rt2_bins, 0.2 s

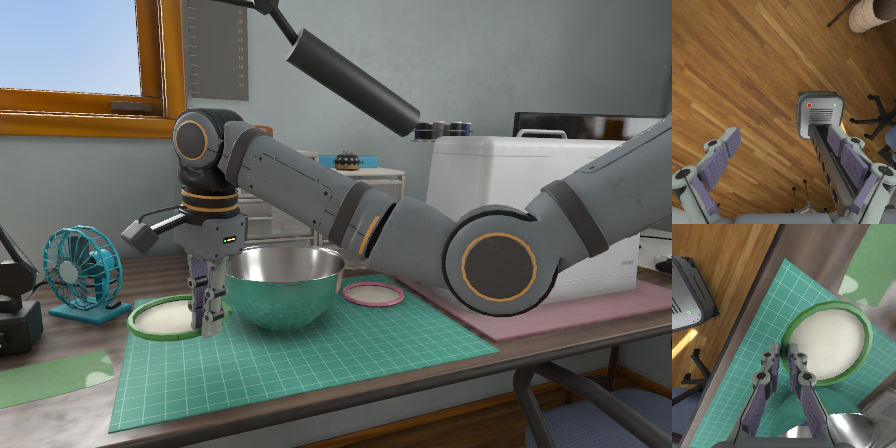R 642 -180 100, 12 -5 -99, 96 -26 13, 10. L 402 338 304, 0 0 -100, 0 -100 0, 106. Camera 299 211 329, 38 -90 -20, -92 -40 2

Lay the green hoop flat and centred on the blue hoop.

0 131 112 157 129 125 116 254 128 128 128 128 128 128 0
